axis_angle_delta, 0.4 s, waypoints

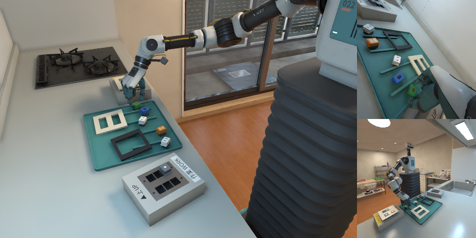R 437 -550 45, 0 0 -100, 93 36 0, 26, tips 15 19 124, 15 75 126, 6 44 74, -10 40 66, -21 39 60. Base. Camera 768 357 616, -42 -71 -57, -86 51 0

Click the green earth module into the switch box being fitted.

position: 0.1 0.0 -1.0; rotation: 0.01 -0.81 -0.59 0.4; gripper: 1.7; thumb: 0.0 0.5 0.0; index: 0.0 -0.8 0.0; middle: 0.0 0.0 0.0; ring: 0.0 0.0 -0.1; little: -0.1 0.1 -0.1
base: 0.0 0.0 0.0
